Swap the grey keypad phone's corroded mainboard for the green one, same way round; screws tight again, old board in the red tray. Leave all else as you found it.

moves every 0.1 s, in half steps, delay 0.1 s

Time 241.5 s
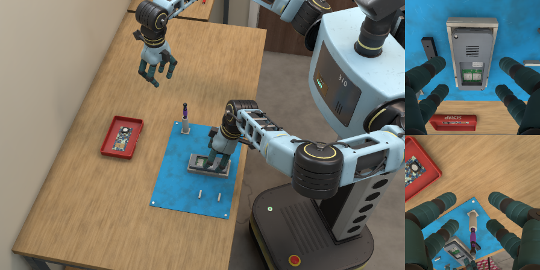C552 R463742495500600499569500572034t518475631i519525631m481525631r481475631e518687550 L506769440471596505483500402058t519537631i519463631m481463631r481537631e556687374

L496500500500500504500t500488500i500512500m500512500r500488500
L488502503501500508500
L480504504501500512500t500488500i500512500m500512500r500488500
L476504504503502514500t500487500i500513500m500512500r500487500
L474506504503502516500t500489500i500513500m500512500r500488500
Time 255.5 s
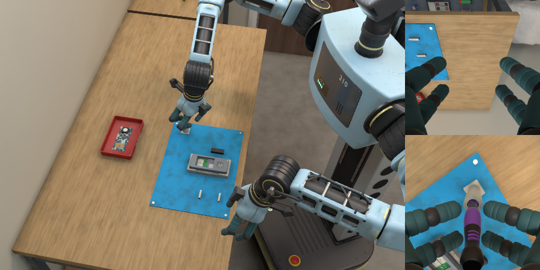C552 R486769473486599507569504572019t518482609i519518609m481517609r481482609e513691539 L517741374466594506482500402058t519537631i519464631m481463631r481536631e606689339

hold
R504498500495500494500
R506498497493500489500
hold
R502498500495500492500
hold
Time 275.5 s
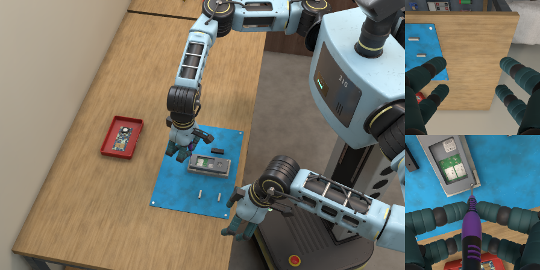C552 R485765441500600500450500413003t518490607i519509607m481505609r481495609e508700513 L517741374466594506482500402058t519537631i519464631m481463631r481536631e606689339

R502506502500498500500
R502508502
hold
Ri501485487
hold
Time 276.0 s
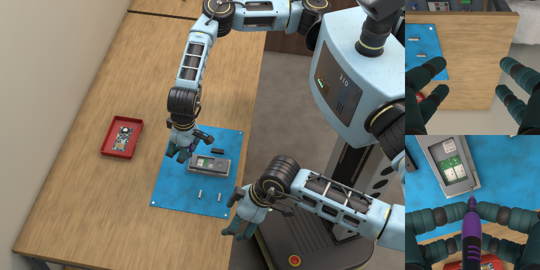C552 R485766440500600500451500413003t518490607i519509607m481505609r481495609e508700513 L517741374465594506482500402058t519537631i519464631m481463631r481536631e606688339

hold
hold
hold
hold
hold
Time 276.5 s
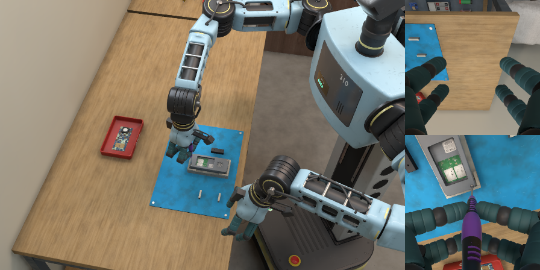C552 R485766440500600500451500413003t518490607i519509607m481505609r481495609e508700513 L517741374466594506482500402058t519537631i519464631m481463631r481536631e606688339

hold
hold
hold
hold
hold
hold
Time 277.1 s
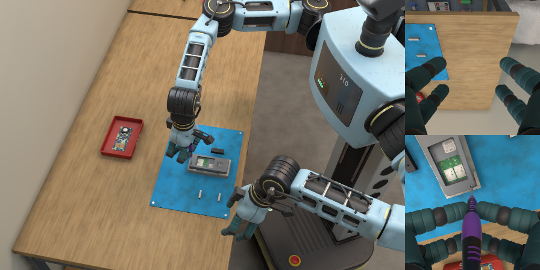C552 R485766440500600500451500413003t518490607i519509607m481505609r481495609e508700513 L517741374466594506482500402058t519537631i519464631m481463631r481536631e606688339

hold
Ri501485487
Ri501485487
R500502504i501485487
R498498504i501485487
R498496504i501485487
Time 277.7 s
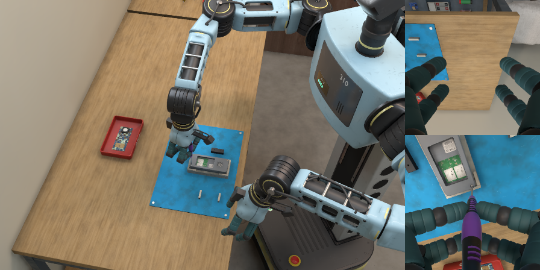C552 R485766440500600500451500413003t518490607i519509607m481505609r481495609e508700513 L517741374466594506482500402058t519537631i519464631m481463631r481536631e606688339

Ri501485487
R500498502i501485487
R502502502i501485487
R502506502i501485487
Ri501485487
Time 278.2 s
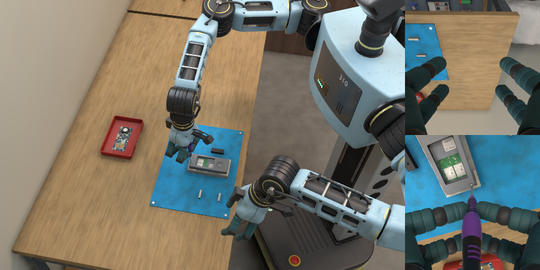C552 R485766441500600500451500413003t518490607i519509607m481505609r481495609e508700513 L517740374466594506482500402058t519537631i519464631m481463631r481536631e606688339

Ri501485487
Ri501485487
Ri501485487
Ri501485487
Ri501485487
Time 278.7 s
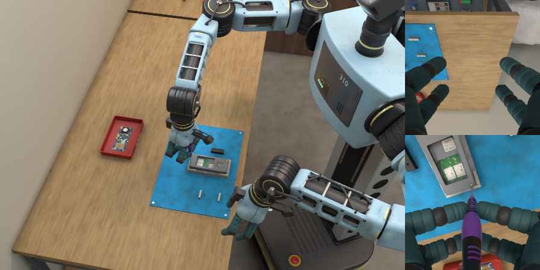C552 R485766441500600500451500413003t518490607i519509607m481505609r481495609e508700513 L517741374466594506482500402058t519537631i519464631m481463631r481536631e606688339

Ri501485487
Ri501485487
Ri501485487
Ri501485487
Ri501485487
Ri502485487
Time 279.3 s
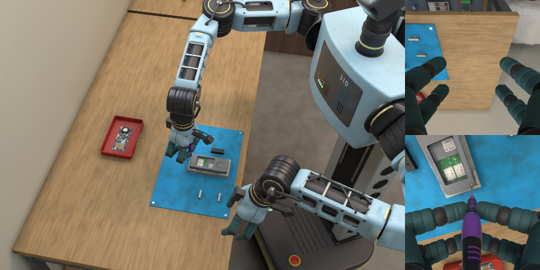C552 R485766440500600500451500413003t518490607i519509607m481505609r481495609e508700513 L517741374466594506482500402058t519537631i519464631m481463631r481536631e606688339

Ri502485487
Ri502485487
Ri502485487
Ri502485487
Ri502485487
Ri502485487
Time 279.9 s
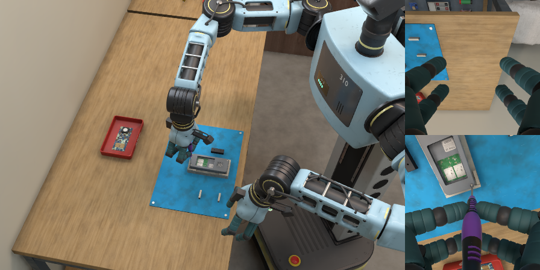C552 R485766440500600500451500413003t518490607i519509607m481505609r481495609e508700513 L517741374466594506482500402058t519537631i519464631m481463631r481536631e606688339

Ri502485487
Ri502485487
Ri502485487
Ri502485487
Ri502485487
Ri502485487
Ri502485487
R502502504i502485487
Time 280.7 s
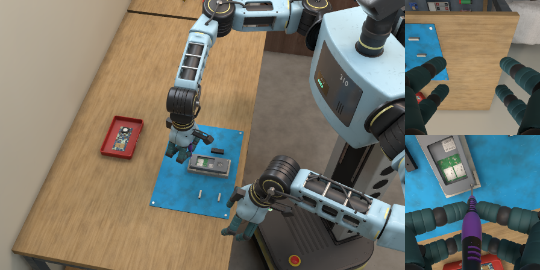C552 R485766441500600500451500413003t518490607i519509607m481505609r481495609e508700513 L517741374466594506482500402058t519537631i519464631m481463631r481536631e606688339

R502498504i502485487
R504496502i502485487
Ri502485487
R504498502i502485487
R502504502i502485487
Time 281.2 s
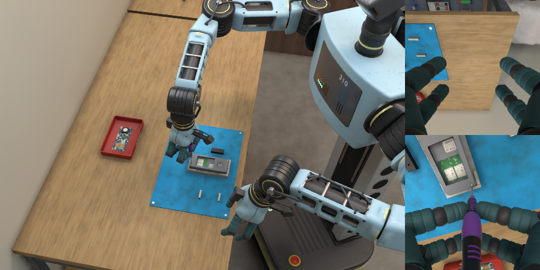C552 R485765440500600500451500413003t518490607i519509608m481505609r481495609e508700513 L517741374466594506482500402058t519537631i519464631m481463631r481536631e606688339

R502506504i502485487
Ri502485487
Ri502485487
Ri502485487
R500504502i502485487
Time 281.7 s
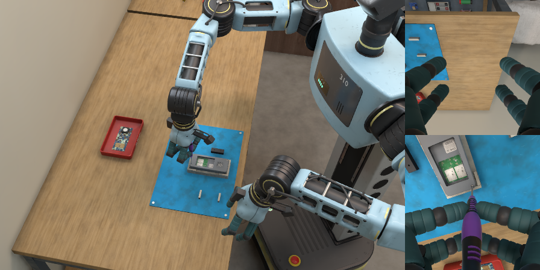C552 R485766441500600500451500413003t518490607i519509607m481505609r481495609e508700513 L517741374466594506482500402058t519537631i519464631m481463631r481536631e606688339

Ri502485487
Ri502485487
Ri502485487
Ri502485487
Ri502485487
Ri502485487
Ri502485487
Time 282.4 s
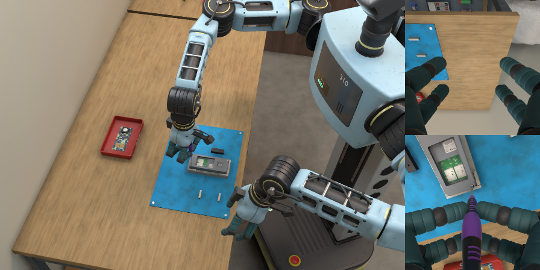C552 R485766441500600500451500413003t518490607i519509607m481505609r481495609e508700513 L517741374466594506482500402058t519537631i519464631m481463631r481536631e606688339

Ri502485487
Ri502485487
Ri502485487
Ri502485487
Ri502485487
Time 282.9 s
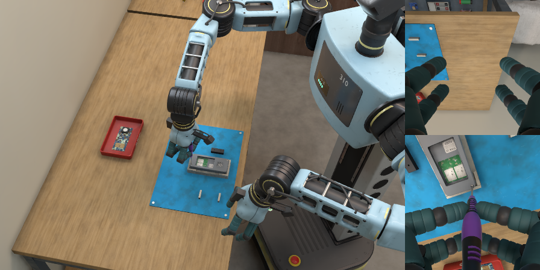C552 R485766441500600500451500413003t518490607i519509607m481505609r481495609e508700513 L517741374466594506482500402058t519537631i519464631m481463631r481536631e606688339

Ri502485487
Ri502485487
Ri502485487
Ri502485487
Ri502485487
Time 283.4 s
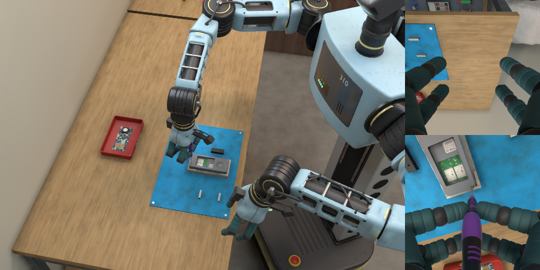C552 R485766441500600500451500413003t518490607i519509607m481505609r481495609e508700513 L517741374466594506482500402058t519537631i519464631m481463631r481536631e606688339

Ri502485487
Ri502485487
R500500502i502485487
R498496502i502485487
Ri502485487
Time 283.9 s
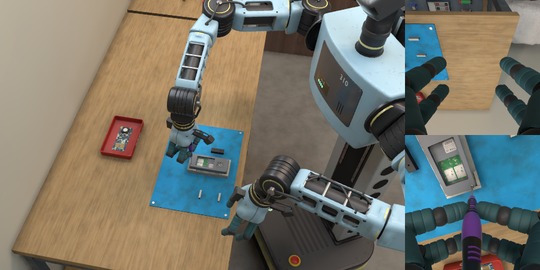C552 R485766441500600500451500413003t518490607i519509608m481505609r481495609e508700513 L517741374466594506482500402058t519537631i519464631m481463631r481536631e606688339

Ri502485487
R500502502i502485487
R502506504t500510492i502485487
Ri502485487
Ri502485487
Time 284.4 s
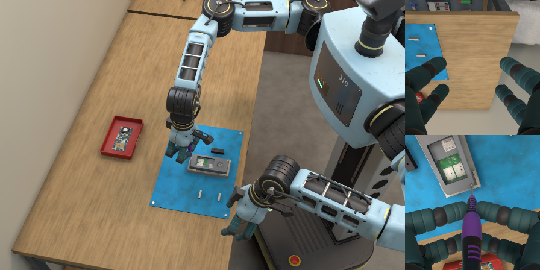C552 R485766441500600500451500413003t518490607i519509607m481505609r481495609e508700513 L517740374466594506482500402058t519537631i519464631m481463631r481536631e606688339

Ri502485487
Ri502485487
Ri502485487
Ri502485487
Ri502485487
Ri502485487
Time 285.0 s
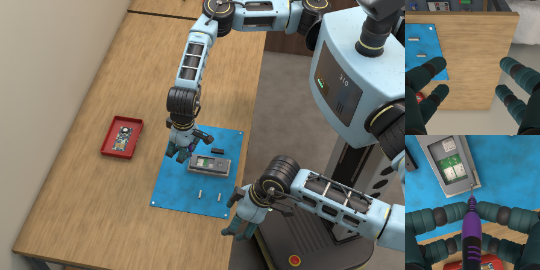C552 R485766441500600500451500413003t518490607i519509607m481505609r481495609e508700513 L517741374466594506482500402058t519537631i519464631m481463631r481536631e606688339

Ri502485487
Ri502485487
Ri502485487
R502504504500516502500i502485487
R507504509500558502500i502485487
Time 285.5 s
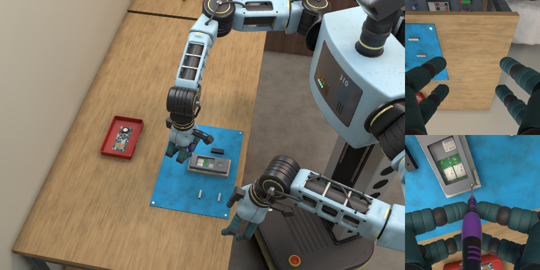C552 R485766441500600500449500414003t518490607i519509607m481505609r481495609e508700513 L517741374466594506482500402058t519537631i519464631m481463631r481536631e606688339

R513504515500604500500i502485487
R520504516500638500500i502485487
R523504514502654500500i502485487e501492510
R525504510502658500500i502485487e501492506
R526504504502658500500i502485487e502488504
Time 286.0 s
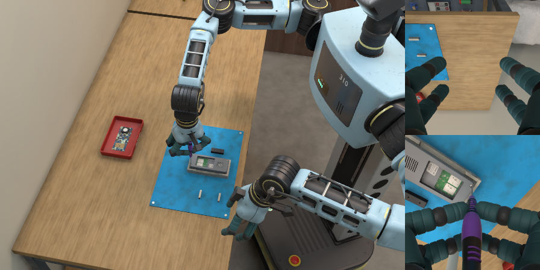C552 R488766443500600500402500482003t518490607i519509607m481505609r481495609e508699516 L517741374466594506482500402058t519537631i519464631m481463631r481536631e606689339

R524504498500658500500i502485487e502488500
R524504494500660500500i502485487
R521504488500660500500i502485487
R519504484500660500500i502485487
R515504483500658500500i502485487
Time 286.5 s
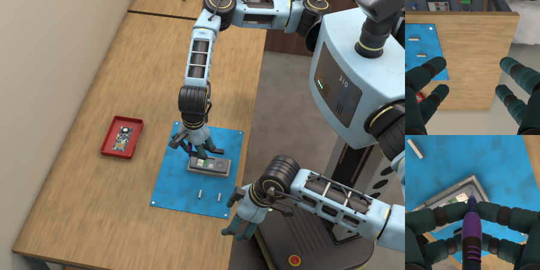C552 R492766441500600500439500579003t518490607i519509607m481505609r481495609e508696515 L517741374466594506482500402058t519537631i519464631m481463631r481536631e606689339

R510504479500658498500i502485487
R504504478500658498500i502485487
R500504478500658498500i502485487e503492470
R494504480500658500500i502485487
R490504483500658500500i502485487
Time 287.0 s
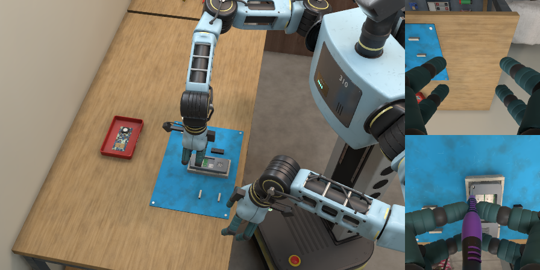C552 R493766436500600500543501591003t518490607i519509607m481505609r481495609e509695510 L517740374466594506482500402058t519537631i519464631m481463631r481536631e606689339

R485504485500660500500i502485487
R481504490500660498500i502485487
R479504494500658498500i502485487
R478504498500658500500i502485487
R478504504500658500500i502485487
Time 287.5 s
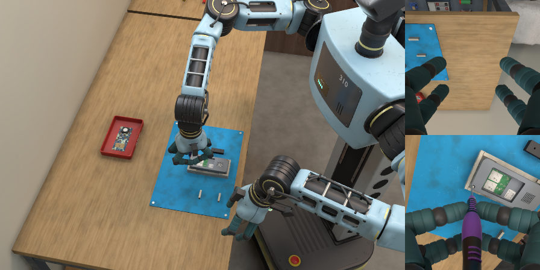C552 R489766434500600500600500504003t518490607i519509607m481505609r481495609e510694506 L517741374466594506482500402058t519537631i519464631m481463631r481536631e606689339

R479504508498660500500i502485487e501492494
R481504514498660500500i502485487e502488500
R484504520498660500500i503485487e500488504
R488504521500658500500i503485487e503486508
R492504521500644500500i503485487e503484508
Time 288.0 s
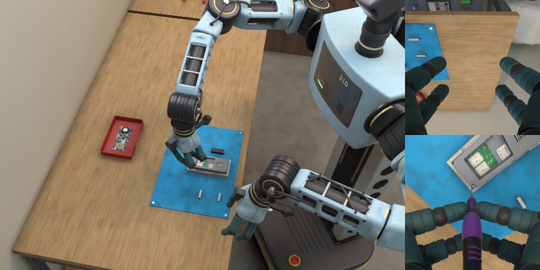C552 R485766436500600500549500413003t518490607i519509607m481505609r481495609e510691506 L517741374466594506482500402058t519537631i519464631m481463631r481536631e606689339

R495504516500600500500i503485487e503488506
Ri503485487e500496504
Ri503485487
Ri503485487
Ri503485487
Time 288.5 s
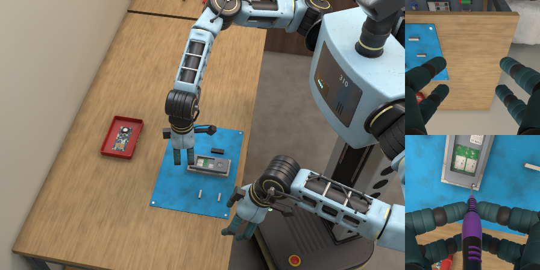C552 R484766438500600500507500400003t518490607i519509607m481505609r481495609e510690507 L517740374465594506482500402058t519537631i519464631m481463631r481536631e606689339

Ri503485487
Ri503485487
R502498502i503485487
R504492502i503485487
R504488500498492502500i503485487
R504490498498478502500i503485487
R505492491500442500500i503485487
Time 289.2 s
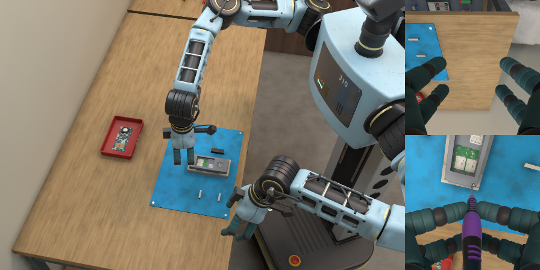C552 R484765438500600500509500400003t518490607i519509608m481505609r481495609e510689507 L517741374466594506482500402058t519537631i519464631m481463631r481536631e606689339

R507494487500402500500i503485487
R511496483500370500500i503485487
R515496485500354500500i503485487
R519496486500348500500i503485487
R521496490500346500500i503485487
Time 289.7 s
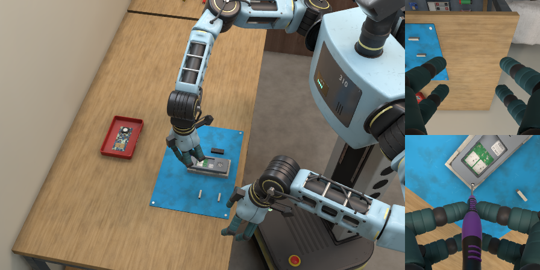C552 R486764435500600500574500432003t518490607i519509608m481505609r481495609e510691506 L517741374466594506482500402058t519537631i519464631m481463631r481536631e606689339

R524498496500346500500i503485487
R524496502500346500500i503485487
R525496506498346500500i503485487
R525496510500346500500i503485487
R522498516500346500500i503485487
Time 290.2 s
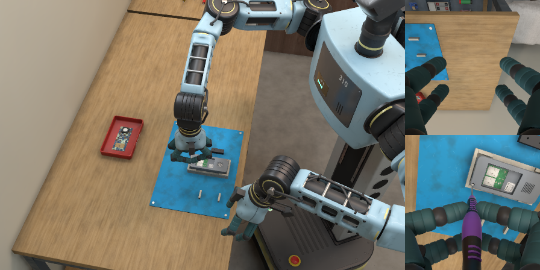C552 R490763434500600500595501532003t518490607i519509608m481505609r481495609e509694508 L517741374466594506482500402058t519537631i519464631m481463631r481536631e606689339

R518498519500344500500i503485487e498504518
R514498523500344498500i503485487e498502520
R510498525500346498500t500510493i503485487
R506498526500346498500i503485487
R500498526500346500500i503485487
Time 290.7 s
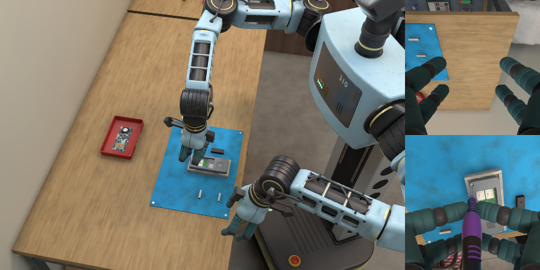C552 R493763438500600500517500599003t519490607i519509608m481505609r481495609e509695512 L517741374466594506482500402058t519537631i519464631m481463631r481536631e606689339

R494500527500346500500i503485487
R488500525500346500500i503485487
R486500521500346498500i503485486
R481498518500344500500i503485486
R479498512498344500500i503485487e498508502
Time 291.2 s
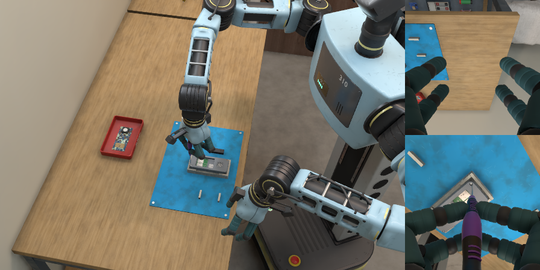C552 R491763442500600501421500562003t519490607i519509608m481505609r481495609e508697516 L517741374466594506482500402058t519537631i519464631m481463631r481536631e606689339

R479500508498344500500i503485487e500504502
R478500502500346500500i503485487
R478500498500346500500i503485486
R479498492500346500500i503485486
R481498488500346500500i503485487
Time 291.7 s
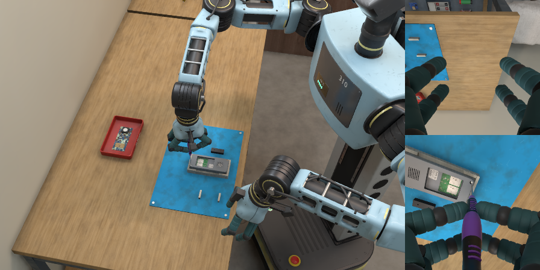C552 R487763443500600500408500460003t519490607i519509608m481505609r481495609e508698515 L517741374466594506482500402058t519537631i519464631m481463631r481536631e606689339

R487498489500380500500i503485487
R493500495500426500500i503485487
R500500498i503485486
Ri503485486
Ri503485487
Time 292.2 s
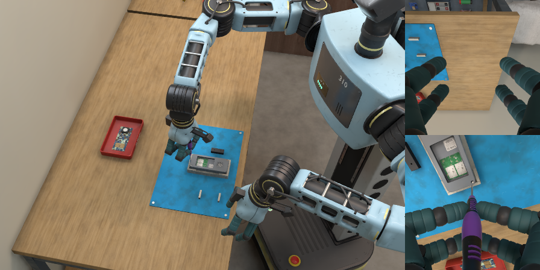C552 R484763441500600501451501413003t519490607i519509608m481505609r481495609e508700513 L517741374466594506482500402058t519537631i519464631m481463631r481536631e606689339

Ri503485487
Ri503485487
R502504500498498500500i503485486
R504508500t500510492i503485486
R504510500i503485487
R502508502i503485487
R502506502i503485487
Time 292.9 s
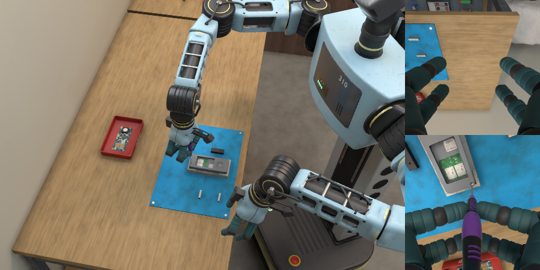C552 R485765440500600500452500412003t519490607i519509608m481505609r481495609e508700513 L517741374466594506482500402058t519537631i519464631m481463631r481536631e606689339

R502506502i503485487
R502508502i503485487
R502508502i503485487
Ri503485487
Ri503485487
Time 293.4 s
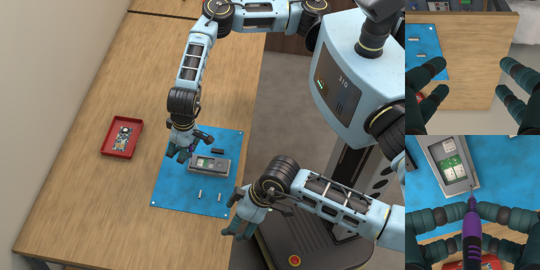C552 R485766440500600500452500412003t519490607i519509608m481505609r481495609e508701513 L517740374465594506482500402058t519537631i519464631m481463631r481536631e606689339

Ri503485487
Ri503485487
R500504502500500502500i503485487
Ri503485487
Ri503485487
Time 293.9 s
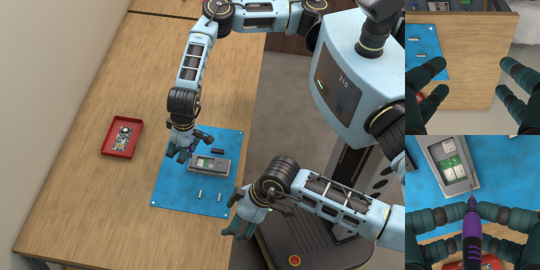C552 R485766440500600500452500412003t519490607i519509608m481505609r481495609e508701513 L517741374466594506482500402058t519537631i519464631m481463631r481536631e606689339

Ri503485487
Ri503485487
Ri503485487
Ri503485487
Ri503485487
Ri503485487
Ri503485487
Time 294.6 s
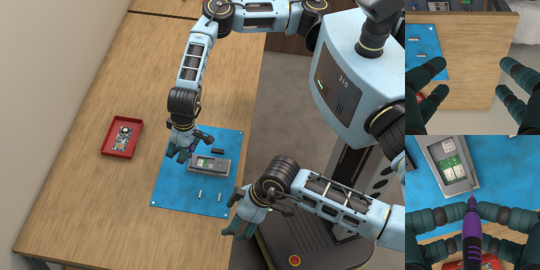C552 R485766440499600500452499412003t519490607i519509608m481505609r481495609e508701513 L517741374466594506482500402058t519537631i519464631m481463631r481536631e606689339

Ri503485487
Ri503485487
Ri503485487
Ri503485487
Ri504485487
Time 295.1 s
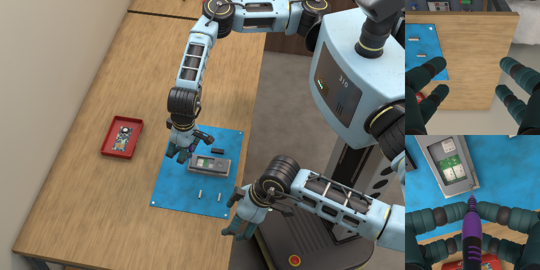C552 R485766440499600500452499412003t519490607i519509608m481505609r481495609e508701513 L517741374466594506482500402058t519537631i519464631m481463631r481536631e606689339

Ri504485487
Ri504485487
Ri504485487
Ri504485487
Ri504485487
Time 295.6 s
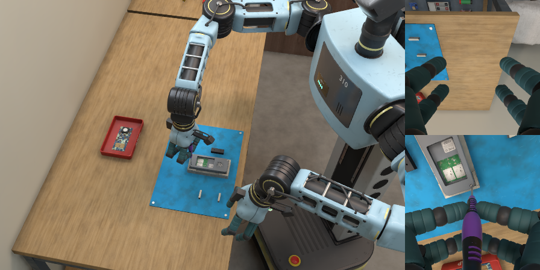C552 R485766440499600500452499412003t519490607i519509608m481505609r481495609e508701513 L517741374466594506482500402058t519537631i519464631m481463631r481536631e606689339

Ri504485487
R500498504i504485487
R500496504i504485487
Ri504485487
R502498502i504485487
R502502502i504485487
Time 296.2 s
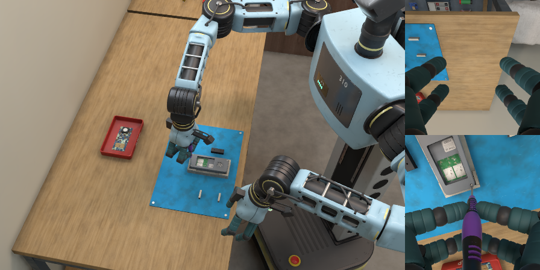C552 R485765440499600500452500412003t519490607i519509608m481505609r481495609e508701513 L517741374466594506482500402058t519537631i519464631m481463631r481536631e606689339

R502506502i504485487
Ri504485487
Ri504485487
Ri504485487
Ri504485487
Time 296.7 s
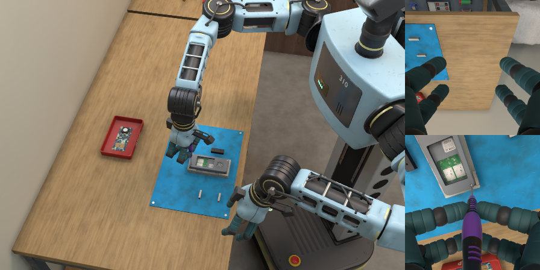C552 R485766440499600500452499412003t519490607i519509608m481505609r481495609e508701513 L517741374465594506482500402058t519537631i519464631m481463631r481536631e606689339

Ri504485487
Ri504485487
Ri504485487
Ri504485487
Ri504485487
Ri504485487
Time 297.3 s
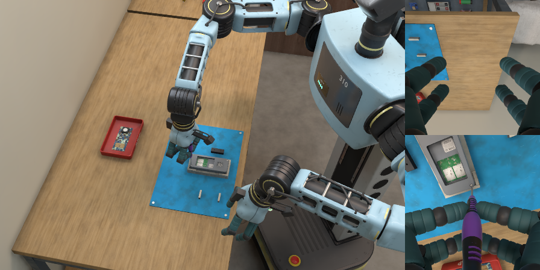C552 R485766440499600500452499412003t519490607i519509608m481505609r481495609e508701513 L517741374466594506482500402058t519537631i519464631m481463631r481536631e606689339

Ri504485487
Ri504485486
Ri504485486
Ri504485487
Ri504485487
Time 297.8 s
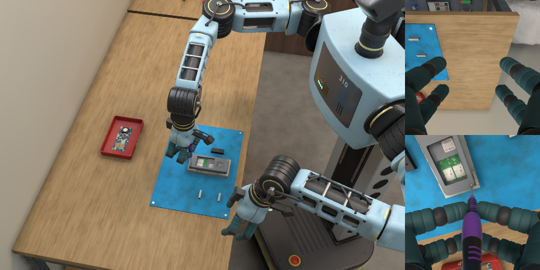C552 R485766440499600500452499412003t519490607i519509607m481505609r481495609e508701513 L517741374466594506482500402058t519537631i519464631m481463631r481536631e606689339

Ri504485487
Ri504485487
Ri504485487
Ri504485487
Ri504485487
Ri504485487
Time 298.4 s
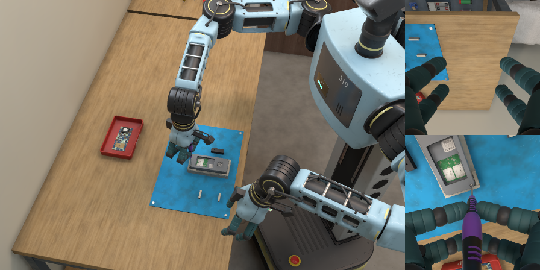C552 R485766440499600500452499412003t519490607i519509607m481505609r481495609e508701513 L517741374466594506482500402058t519537631i519464631m481463631r481536631e606689339

Ri504485487
Ri504485487
R505504506500526500500i504485487
R509504511500572500500i504485487
R515504515500618500500i504485487e499494510
R520504516500644500500i504485487e499492510
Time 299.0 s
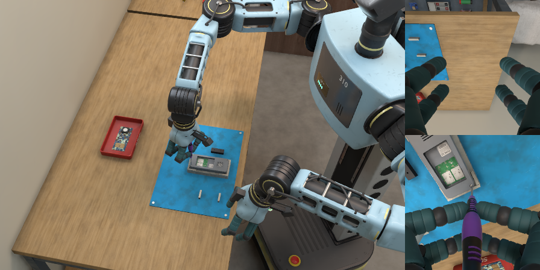C552 R486766441500600500428499430003t519490607i519509607m481505609r481495609e508701514 L517741374466594506482500402058t519537631i519464631m481463631r481536631e606689339

R523504514500656500500i504485487e501486512
R525504510500658500500i504485487e501490508
R526504504502660500500i504485487
R524504498502658500500i504485487
R523504492502658500500i504485487
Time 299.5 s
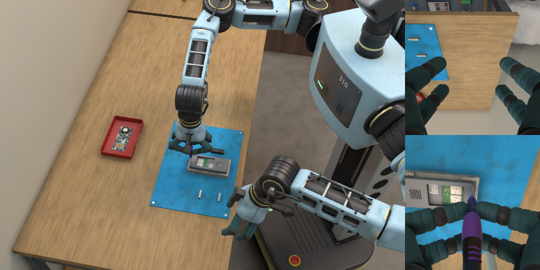C552 R490766442500600500405500530003t519490607i519509607m481505609r481495609e508698516 L517740374466594506482500402058t519537631i519464631m481463631r481536631e606689339

R521504488500658500500i504485487
R519504484500660500500i504485487
R514504481500660498500i504485487
R508504479500660498500i504485487e502494474
R504504478500658498500i504485487e504490474
